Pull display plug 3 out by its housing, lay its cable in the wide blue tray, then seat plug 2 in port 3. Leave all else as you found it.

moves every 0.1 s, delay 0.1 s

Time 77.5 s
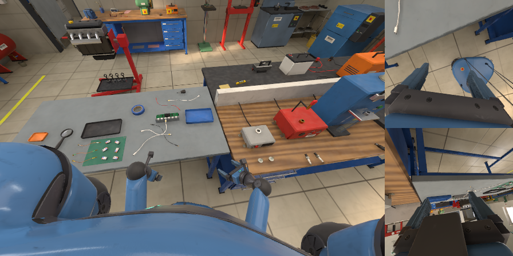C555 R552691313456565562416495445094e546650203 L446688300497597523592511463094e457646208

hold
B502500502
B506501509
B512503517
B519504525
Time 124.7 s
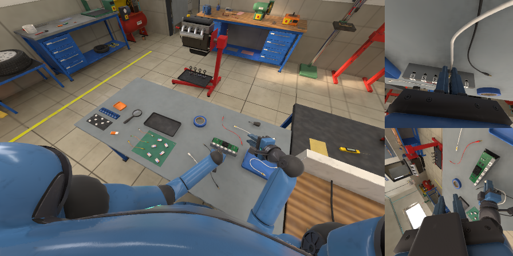C555 R576642333481554582498583444022e556656227 L550714345526582551411500546009e473652266

L502502503
L501500501
hold
hold
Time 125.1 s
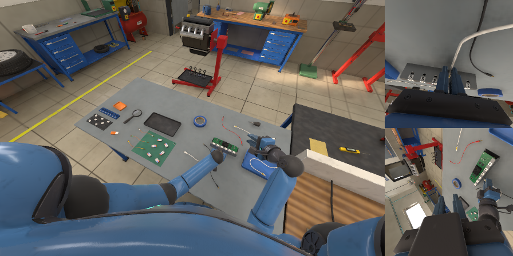C555 R576642333481554582498583444022e556656227 L551715346526582551411500546009e474651267

hold
L500500501
L501500502
L502500503
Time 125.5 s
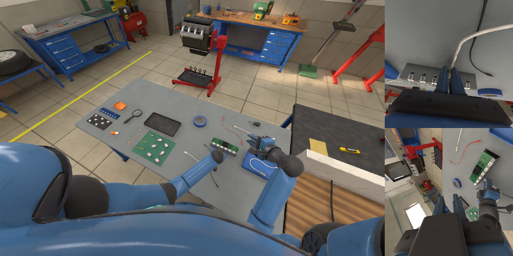C555 R576642333481554582498583444022e556656227 L551715347526582551411500546009e474651267

L503500503
L503500503
L502500503
L501500504
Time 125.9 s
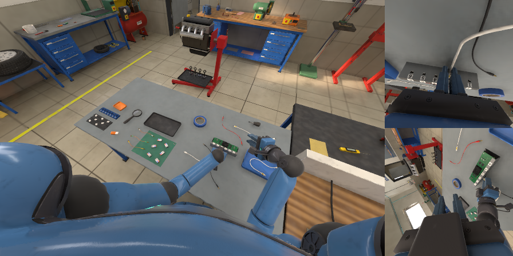C555 R576642333481554582498583444022e556656227 L552715348526582551411500546009e476651269

L502500505
L502500505
L502500505
hold
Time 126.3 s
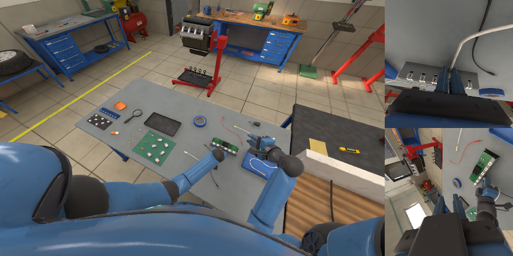C555 R576642334481554582498583444022e556656228 L552715349526583550411500546009e477650270

hold
L503500506
L503500506
L504500507
L504500509
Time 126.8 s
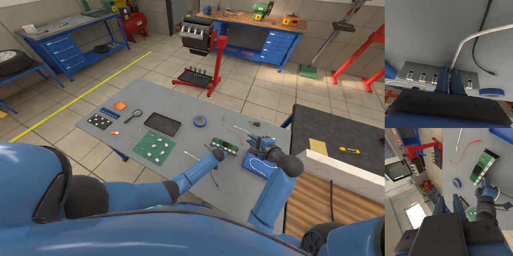C555 R576642334481554582499583444022e556656228 L553715349526583550411500546009e478650271

L505500510
L505500510
L503500507
R501501502 L503500506
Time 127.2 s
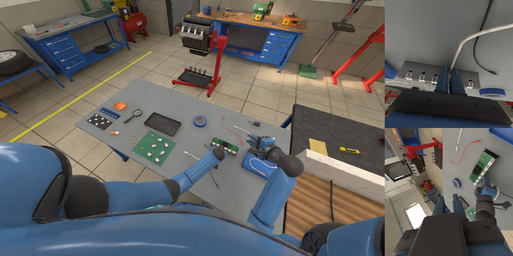C555 R576642334481554582499583445022e556656228 L553715350526583550411500546009e478650272

L502500503
L500500501
L499500499
L499500498
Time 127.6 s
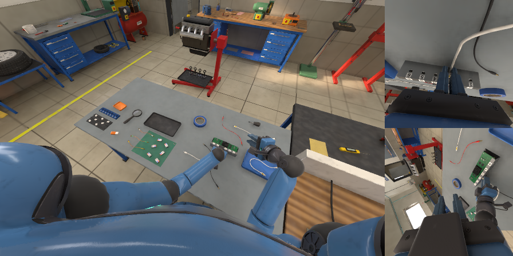C555 R576642333481554582498583444022e556656227 L552715349526582550411500546009e477650270

hold
hold
L499500498500500500512
hold
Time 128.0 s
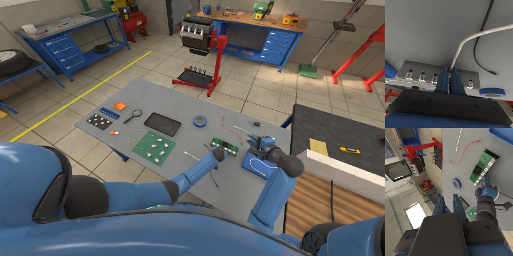C555 R576642333481554582498583444022e556656227 L553715349526582551411500546009e477650269

hold
hold
hold
hold
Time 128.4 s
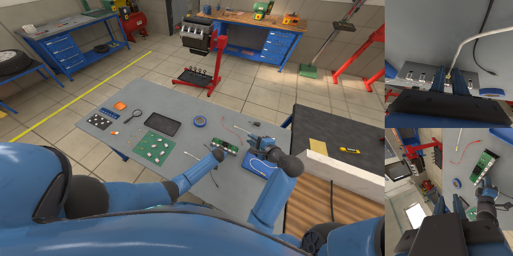C555 R576642333481554582498583444022e556656227 L552715349526582551411500546021e477650270

L499498499
L498495498
L497489494
L495482490
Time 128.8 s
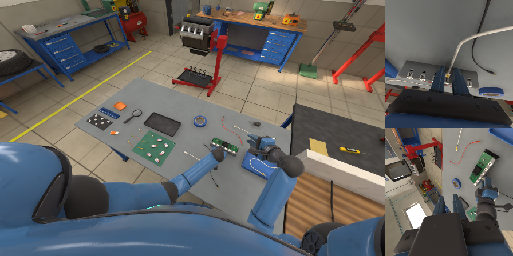C555 R576642333481554582498583444022e556656227 L552713348526582551411500546021e476651269

L493476486500500500512
L492471483
L491466481
L489462479
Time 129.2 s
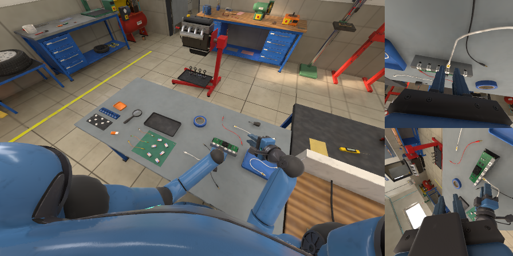C555 R576642333481554582498583444022e556656227 L549702341526582551411500546025e471653264

L490466481
L493476486
L496486492
hold
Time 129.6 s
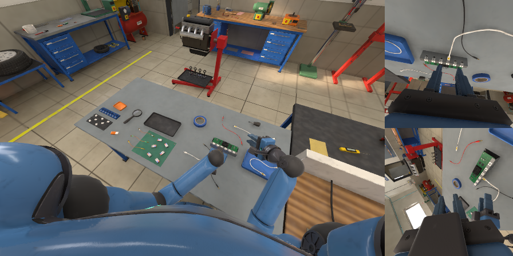C555 R576642333481554582498583444022e556656227 L545689334526582551411500546033e465654259

L500499500
hold
hold
hold
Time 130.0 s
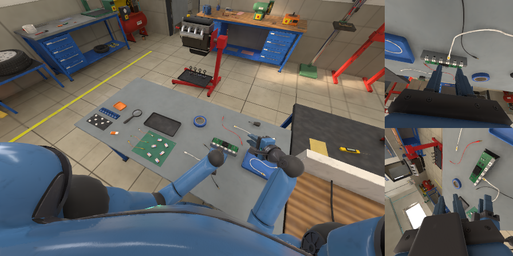C555 R576642333481554582498583444022e556656227 L544688334526582551411500546033e465654258

hold
hold
hold
hold
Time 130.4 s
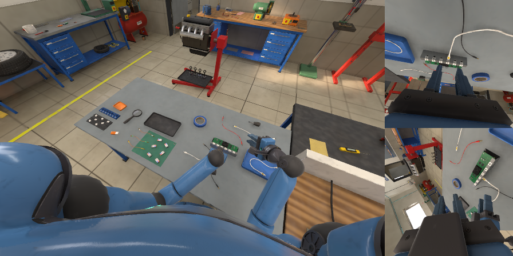C555 R576642333481554582498583444022e556656227 L545688334526582551411500546033e465654258

hold
hold
hold
hold
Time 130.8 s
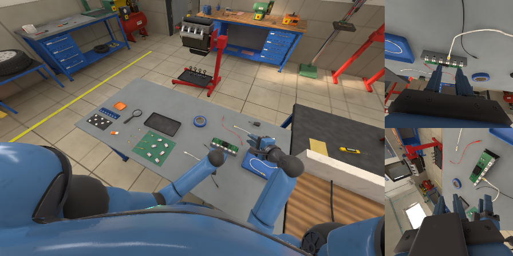C555 R576642333481554582498583444022e556656227 L545688334526582551411500546033e465654258

done
